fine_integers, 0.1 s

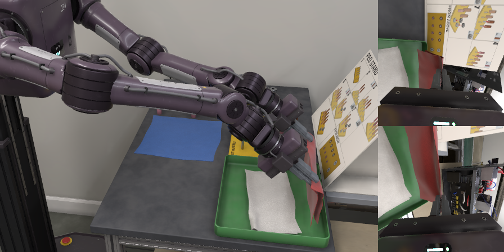R 798 -196 984, 77 0 -64, 64 0 77, 2. L 799 -22 985, 76 1 -65, 65 0 76, 2. Base. Camera 654 -1038 1604, -14 85 -51, 99 16 -1
79836,-19595,98397,17022,17035,7923,226,79897,-2172,98481,17053,17124,7923,221,0,0,0

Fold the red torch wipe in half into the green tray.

79835,-19601,98414,17018,17029,7929,0,79894,-2159,98470,17050,17120,7931,0,0,4,3
